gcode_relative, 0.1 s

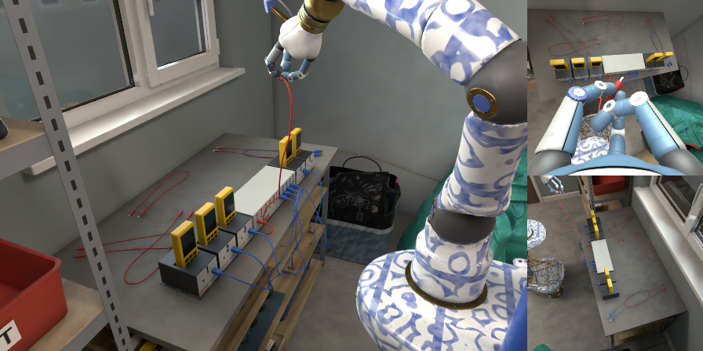R 470 -61 1319, 59 -33 -74, -55 -83 -8, 11, tips 0 -7 143, -18 -11 96, -5 12 146. Base. Camera 113 694 1501, 42 -78 -47, -89 -46 -4

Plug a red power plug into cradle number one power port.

G91 G1 X-13.0 Y20.8 Z8.7 A0.1 B-0.2 C1.7 S12.6
